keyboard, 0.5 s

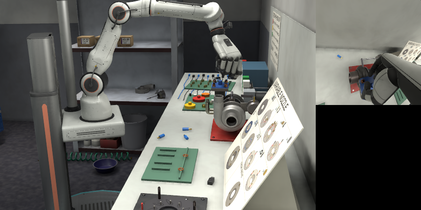R 296 413 1716, -15 97 18, 58 23 -78, 8, tips 24 46 155, 25 88 157, 9 62 105, -14 57 94, -31 55 85. Base. Camera 1450, -1 30 95, 100 3 0

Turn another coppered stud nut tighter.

> a3 r2 s32 q36 x1
